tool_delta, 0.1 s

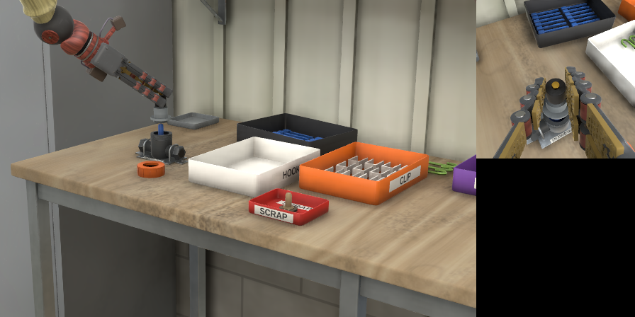R -178 352 1747, 72 58 37, 46 -1 -89, 24. Camera 505, 0 28 96, 100 -1 0

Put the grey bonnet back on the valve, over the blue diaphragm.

R496500502500500500495
